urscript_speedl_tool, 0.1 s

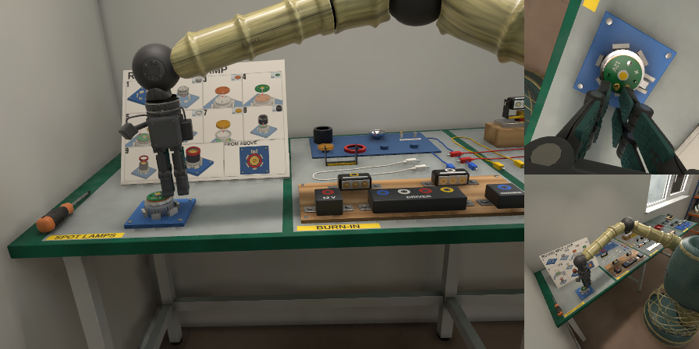R -197 302 770, 0 100 0, -13 0 99, 14. Base. Camera 367, -3 35 93, 100 7 0

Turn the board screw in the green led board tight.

speedl(in_tool([0.004, 0.046, -0.002, -0.03, -0.01, -1.97]), a=5)
rq_move(203)
set_base([0.000, 0.000, 0.00])
